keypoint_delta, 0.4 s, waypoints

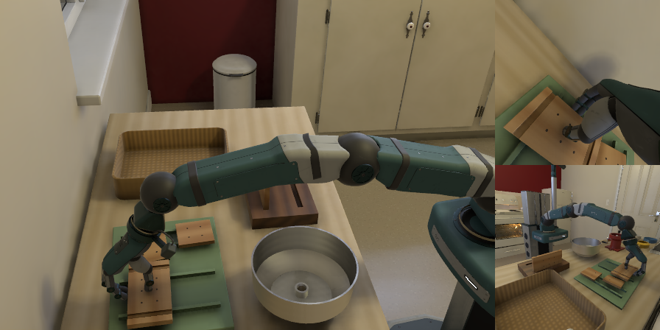R -214 810 710, 19 98 4, -97 20 -17, 34, tips 15 23 125, 21 71 125, 4 71 125. Base. Camera 853, 1 58 82, 100 -1 0

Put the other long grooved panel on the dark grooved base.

R610505518554467510554496509t500499500i500499500m500499500 B500500500
